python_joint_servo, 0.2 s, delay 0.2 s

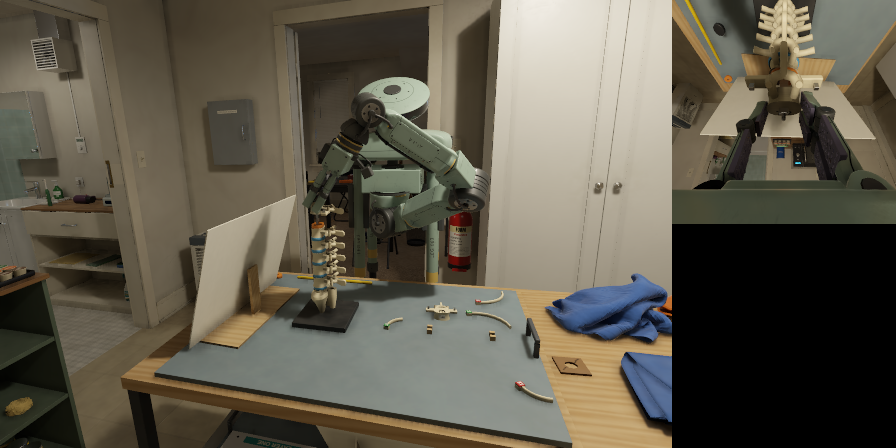R joints -52 110 53 94 46 95 -153, 638 -119 1184, 0 -53 -85, 100 1 0, 41. Torso joints 619. Base. Camera 1518 190 1355, -93 -28 -24, -28 96 -4
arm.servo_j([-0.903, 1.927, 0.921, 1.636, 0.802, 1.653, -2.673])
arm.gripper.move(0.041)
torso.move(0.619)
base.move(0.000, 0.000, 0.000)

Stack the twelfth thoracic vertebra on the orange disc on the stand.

arm.servo_j([-0.930, 1.885, 0.947, 1.707, 0.823, 1.613, -2.672])
arm.gripper.move(0.031)
